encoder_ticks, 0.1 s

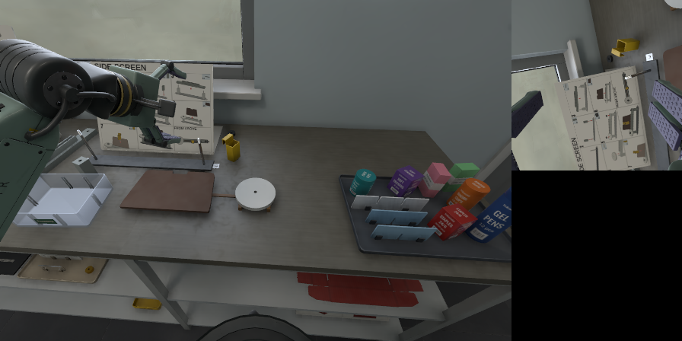R joints -93 86 50 121 -98 -70 -98, 683 167 281, 79 -28 -54, -49 25 -84, 120. Torso joints 556. Base. Head 0 43. Camera 239 0 511, 73 0 -68, 0 -100 0
986,3030,2613,3426,935,1252,938,120,556,0,0,2048,2045,2538

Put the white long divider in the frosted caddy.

1067,3054,2631,3475,1014,1401,1027,120,553,0,0,2048,2045,2538
